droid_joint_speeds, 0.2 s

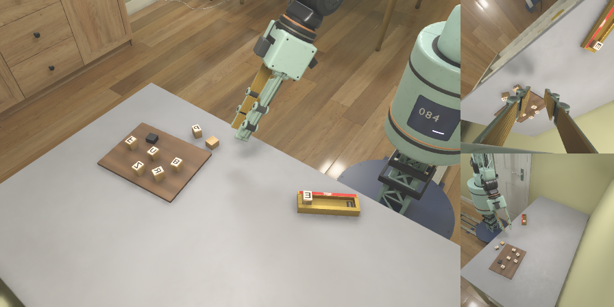R joints 36 33 141 -20 -26 31, 597 -345 111, 51 -18 -84, 65 72 24, 41. Torso joints 157. Base. Camera 1120 47 730, -52 -43 -74, -62 78 -2

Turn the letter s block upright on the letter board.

[0.56, 0.17, -0.01, -0.97, -0.62, -0.80, 0.77, 0.000, 0.000, 0.000, 0.00]
